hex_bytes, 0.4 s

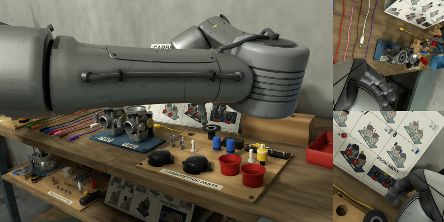R 102 289 859, 0 100 0, 62 0 79, 67, tips 12 9 134, 26 92 136, 7 93 136, -11 43 71. L -415 116 1092, 28 -18 -94, -47 -88 3, 22, tips 15 -31 134, 25 -69 136, 6 -70 135, -11 -70 131. Base. Camera 1204, -2 30 95, 100 8 0

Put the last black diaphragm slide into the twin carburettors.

7FE801A2B800800800587800800800800800800800800800800800800800800800800800800C99800800800800800800800800800800800800800800800
